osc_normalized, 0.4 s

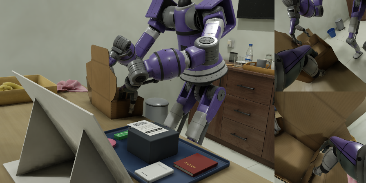R 501 -60 89, -4 0 -100, 100 -8 -4, 65, tips 15 7 125, 21 88 126, 4 87 125, -12 87 121. L 508 170 35, -1 -7 -100, 22 97 -8, 24, tips 15 -28 125, 21 -67 126, 4 -66 125, -12 -67 121. Base. Camera 1156 1148 417, -56 -79 -25, -82 57 4

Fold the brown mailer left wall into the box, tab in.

[0.000, 0.000, 0.000, 0.000, 0.000, 0.000, -0.33, 0.000, 0.000, 0.000, -0.001, -0.009, 0.002, 0.000, 0.000, 0.000, 0.000, 0.000, 0.000, 0.000, 0.000, 0.000, 0.000, 0.000, 0.000, 0.71, -0.003, -0.042, 0.000, 0.000, 0.000, 0.000, -0.001, -0.005, 0.003, 0.000, 0.034, 0.000, 0.000, 0.000, 0.000]
